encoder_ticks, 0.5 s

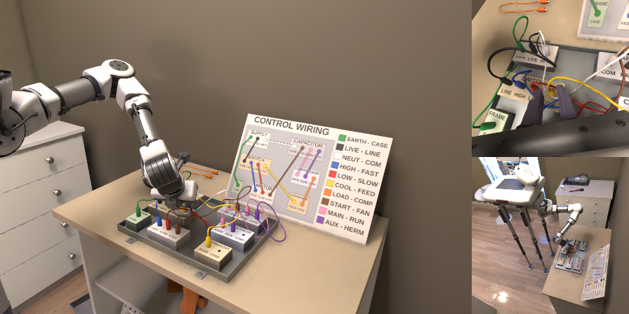R joints -11 100 115 133 -58 -100 -150, 589 -193 77, 60 28 -75, 43 -90 0, 24. Torso joints 677. Base. Camera -19 -752 560, 78 49 -39, 53 -85 1
1924,3183,3361,3557,1383,905,340,24,677,0,0,2048

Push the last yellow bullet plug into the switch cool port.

1816,3220,3345,3587,1409,1082,538,19,677,0,0,2048
